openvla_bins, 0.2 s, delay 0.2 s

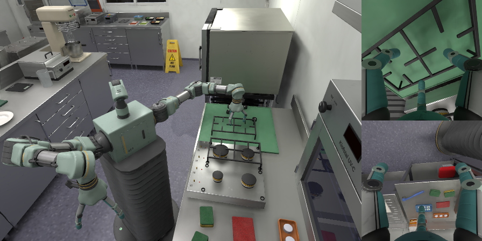R -284 319 812, 5 80 60, 73 -44 53, 142, tips 0 -82 147, 71 41 147, -71 41 147. L 386 -5 1611, 8 80 59, 97 6 -22, 100, tips 0 58 147, 50 -29 147, -51 -29 146. Base. Camera 1080, -5 -80 -60

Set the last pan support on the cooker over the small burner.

128 128 128 128 128 128 255 128 128 128 128 128 128 128 128 128 128 136 135 128 128 128 180 128 128 128 128 128 128 128 128 128 128 128 128
